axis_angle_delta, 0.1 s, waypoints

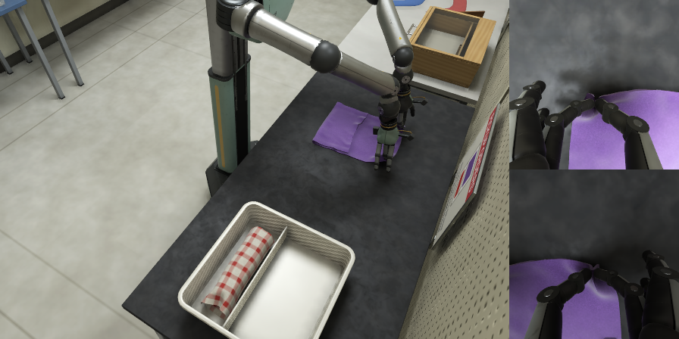R 701 -100 45, 26 0 -97, 1 -100 0, 1, tips 0 -12 144, 23 78 145, 0 6 144, -23 79 144. L 696 107 49, 28 1 -96, 1 -100 0, 0, tips 0 10 144, 23 -78 145, 0 -7 144, -23 -78 145. Base. Camera 756 -1247 1147, -33 56 -76, 86 51 0

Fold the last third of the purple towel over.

right position: -0.2 -0.1 0.3; rotation: -0.16 -0.99 0.00 0.7; gripper: 0.1; thumb: 0.0 0.8 -0.3; index: 0.0 0.0 0.0; middle: 0.0 -1.0 -0.4; ring: 0.0 -0.2 0.1
left position: -0.2 0.0 0.3; rotation: -0.52 -0.85 0.08 0.4; gripper: 0.0; thumb: 0.0 -0.7 -0.3; index: 0.0 0.0 0.0; middle: 0.0 0.8 -0.3; ring: 0.0 0.0 0.0
base: 0.0 0.0 0.0
